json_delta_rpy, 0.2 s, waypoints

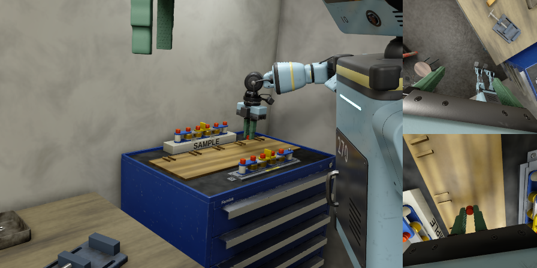R 288 -638 1028, 1 0 -100, -74 67 -1, 17. L 441 361 1399, 0 0 -100, 0 -100 0, 110. Base. Camera 331 850 1418, 9 -96 -26, -99 -11 6

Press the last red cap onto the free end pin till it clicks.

{"right": {"position": {"x": -90.7, "y": 56.0, "z": 25.6}, "rotation": {"roll": 0.1, "pitch": 0.3, "yaw": 0.6}, "grip": 0.00}, "left": {"position": {"x": -1.1, "y": 0.2, "z": 0.8}, "rotation": {"roll": -0.1, "pitch": -0.1, "yaw": 0.0}}, "base": {"forward": -0.2, "left": 0.1, "turn_left": 0.0}}
